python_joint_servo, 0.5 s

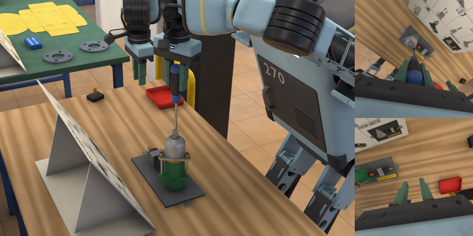R joints 115 58 -85 116 95 -97 59, 434 -274 211, 0 0 -100, -1 -100 0, 30. L joints 143 6 -104 89 122 -82 105, 433 -33 304, 0 1 -100, 48 -88 -1, 29. Torso joints 450. Base. Camera 925 925 849, -39 -76 -51, -89 45 2
right.servo_j([2.000, 1.014, -1.477, 2.031, 1.661, -1.687, 1.031])
right.gripper.move(0.030)
left.servo_j([2.504, 0.105, -1.815, 1.551, 2.134, -1.437, 1.834])
left.gripper.move(0.029)
torso.move(0.450)
base.move(0.000, 0.000, 0.000)

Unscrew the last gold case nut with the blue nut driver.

left.servo_j([2.654, 0.065, -1.995, 1.564, 2.315, -1.300, 2.820])
left.gripper.move(0.000)
